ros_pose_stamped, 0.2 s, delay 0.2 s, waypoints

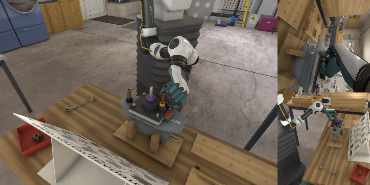R 464 -356 196, 2 -72 -70, 100 2 0, 7, tips 17 30 106, 18 61 107, 6 43 70, -9 40 62, -21 40 56. Base. Camera 781 -631 562, -70 38 -61, 47 88 1
pose: {position: {x: 0.4638, y: -0.3563, z: 0.1963}, orientation: {x: 0.643, y: 0.660, z: -0.272, w: 0.277}}
gripper: {position: 0.0069}
thumb: {thumb_x: 0.0165, thumb_y: 0.0304, thumb_z: 0.1060}
index: {index_x: 0.0180, index_y: 0.0615, index_z: 0.1071}
middle: {middle_x: 0.0060, middle_y: 0.0432, middle_z: 0.0703}
ring: {ring_x: -0.0094, ring_y: 0.0400, ring_z: 0.0624}
little: {little_x: -0.0212, little_y: 0.0403, little_z: 0.0559}
base: {forward: 0.0000, left: 0.0000, turn_left: 0.000}

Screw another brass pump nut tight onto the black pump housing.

pose: {position: {x: 0.4678, y: -0.3561, z: 0.1970}, orientation: {x: 0.457, y: 0.799, z: -0.194, w: 0.339}}
gripper: {position: 0.0006}
thumb: {thumb_x: 0.0177, thumb_y: 0.0354, thumb_z: 0.1070}
index: {index_x: 0.0185, index_y: 0.0578, index_z: 0.1081}
middle: {middle_x: 0.0060, middle_y: 0.0432, middle_z: 0.0743}
ring: {ring_x: -0.0104, ring_y: 0.0400, ring_z: 0.0664}
little: {little_x: -0.0212, little_y: 0.0393, little_z: 0.0598}
base: {forward: 0.0001, left: 0.0002, turn_left: 0.001}
